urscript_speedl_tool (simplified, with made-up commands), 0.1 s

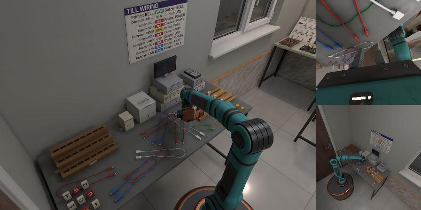R 172 924 857, -9 78 -62, 99 0 -14, 30. Camera 1807, 0 64 77, 100 0 0

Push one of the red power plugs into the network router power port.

speedl(in_tool([0.009, -0.001, 0.019, -0.03, 0.00, -0.04]), a=5)
rq_move(186)
